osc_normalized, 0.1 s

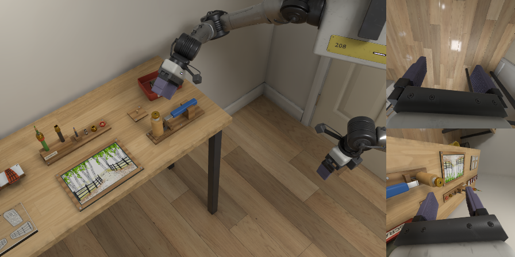R 414 -578 190, 77 -24 -59, 57 -15 81, 60. L 445 14 104, 3 -16 -99, -82 56 -11, 94. Base. Camera 1200 -133 1108, -58 -25 -78, -37 93 -2

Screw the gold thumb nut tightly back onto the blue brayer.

done
